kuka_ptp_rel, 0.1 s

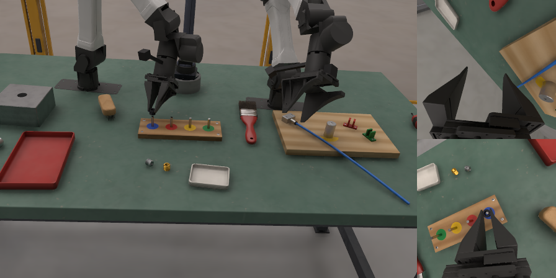R joints 74 5 127 41 127 -100, 273 -53 69, 61 -7 -79, -14 -99 -2, 15. L joints -19 -38 143 34 71 29, 301 306 110, 69 -10 -72, -45 73 -52, 75. Camera 1151 122 576, -83 -2 -56, -7 99 7

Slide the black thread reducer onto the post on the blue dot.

R: PTP_REL {A1 -0.09, A2 0.17, A3 0.14, A4 -0.26, A5 0.00, A6 -0.10}
R: GRIP(4.9)
